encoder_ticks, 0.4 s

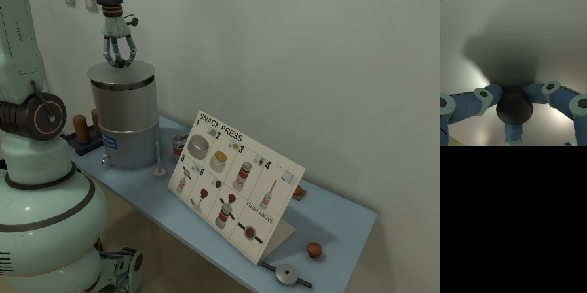R joints 7 -8 113 2 65 130, 342 -41 384, 1 0 -100, -74 -67 -1, 27, tips 0 -20 145, 19 11 146, -19 11 146. Torso joints 245. Base. Camera -568 -583 727, 81 16 -56, 22 -97 4
2132,1952,3338,2066,2789,3525,27,0,-20,145,19,11,146,-19,11,146,245,0,0,2048

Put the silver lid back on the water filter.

2131,1955,3341,2063,2785,3527,12,0,5,131,-14,-8,121,14,-8,122,245,0,0,2048
